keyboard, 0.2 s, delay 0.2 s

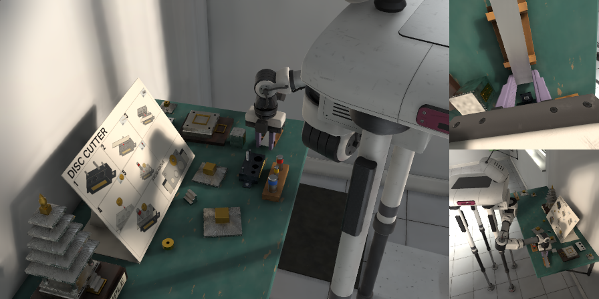R 96 1001 1221, 0 100 1, 92 0 -38, 29. Base. Camera 1021, -2 64 77, 100 3 0

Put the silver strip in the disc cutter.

> a6 r26 s4 e12 x11
